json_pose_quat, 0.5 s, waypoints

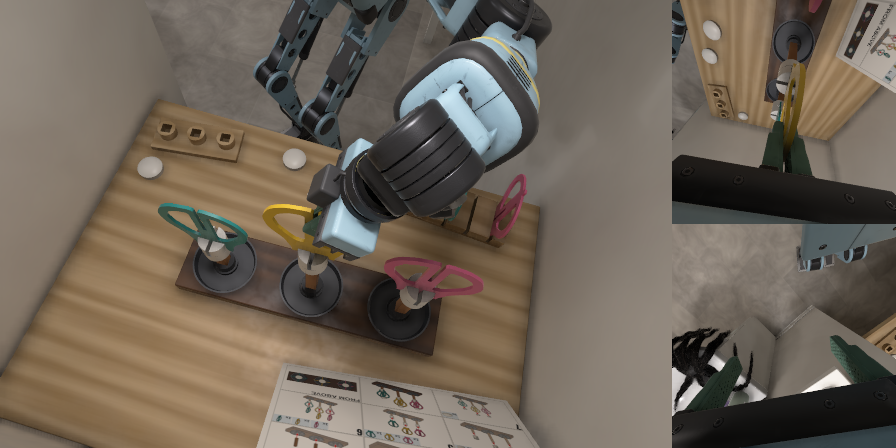R 255 -338 399, 0 0 -100, 0 100 0, 110. L 547 545 356, 21 -35 -91, 86 51 1, 4. Base. Camera 692 680 834, -31 -23 -92, -71 70 7
{"right": {"position": [0.255, -0.338, 0.399], "rotation": [0.000, 0.001, 1.000, 0.000], "gripper": 0.110}, "left": {"position": [0.547, 0.545, 0.356], "rotation": [0.185, 0.485, 0.849, -0.102], "gripper": 0.004}, "base": [0.000, 0.000, 0.000]}

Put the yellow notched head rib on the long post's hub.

{"left": {"position": [0.547, 0.545, 0.343], "gripper": 0.000}}
